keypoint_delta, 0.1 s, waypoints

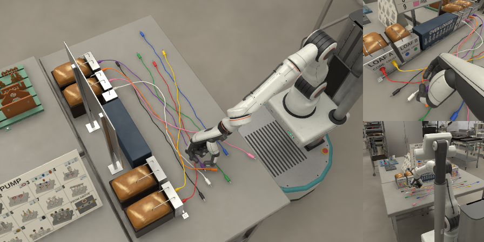R 143 1517 678, -2 82 -56, -87 26 42, 9, tips 24 45 154, 25 89 157, 9 62 105, -14 57 94, -30 56 84. Base. Camera 1583, 3 86 51, 100 -4 0

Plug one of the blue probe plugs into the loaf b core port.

R521502526527506515512503503t500500500i500500500m500500500r500500499l501500499 B500501500
